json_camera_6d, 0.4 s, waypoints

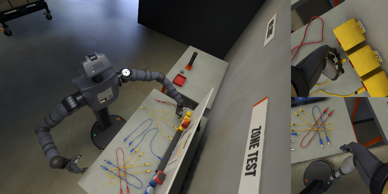R -475 492 1031, 16 -4 99, 34 94 -2, 96, tips 15 -12 123, 21 106 124, 4 106 125, -13 107 122, -28 104 102. L 354 230 1429, -21 96 19, -41 9 -91, 1, tips 19 -35 106, 21 -57 109, 7 -45 63, -10 -43 56, -22 -42 51. Base. Camera 1311, 11 -56 -82
{"right": {"position": [-0.475, 0.492, 1.031], "rotation": [0.926, -0.340, -0.162, 0.342, 0.939, -0.016], "gripper": 0.096, "thumb": [0.015, -0.012, 0.123], "index": [0.021, 0.106, 0.124], "middle": [0.004, 0.106, 0.125], "ring": [-0.013, 0.107, 0.122], "little": [-0.028, 0.104, 0.102]}, "left": {"position": [0.354, 0.230, 1.429], "rotation": [0.887, 0.272, -0.372, -0.408, 0.087, -0.909], "gripper": 0.001, "thumb": [0.019, -0.035, 0.106], "index": [0.021, -0.057, 0.109], "middle": [0.007, -0.045, 0.063], "ring": [-0.010, -0.043, 0.056], "little": [-0.022, -0.042, 0.051]}, "base": [0.000, 0.000, 0.000]}

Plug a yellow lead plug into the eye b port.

{"right": {"position": [-0.475, 0.492, 1.031], "rotation": [0.926, -0.340, -0.162, 0.342, 0.939, -0.016], "gripper": 0.096, "thumb": [0.015, -0.012, 0.123], "index": [0.021, 0.106, 0.124], "middle": [0.004, 0.106, 0.125], "ring": [-0.013, 0.107, 0.122], "little": [-0.028, 0.104, 0.102]}, "left": {"position": [0.354, 0.231, 1.427], "rotation": [0.890, 0.261, -0.373, -0.407, 0.089, -0.909], "gripper": 0.000, "thumb": [0.019, -0.044, 0.102], "index": [0.021, -0.046, 0.101], "middle": [0.007, -0.045, 0.063], "ring": [-0.010, -0.043, 0.056], "little": [-0.021, -0.042, 0.051]}, "base": [0.000, 0.000, 0.000]}
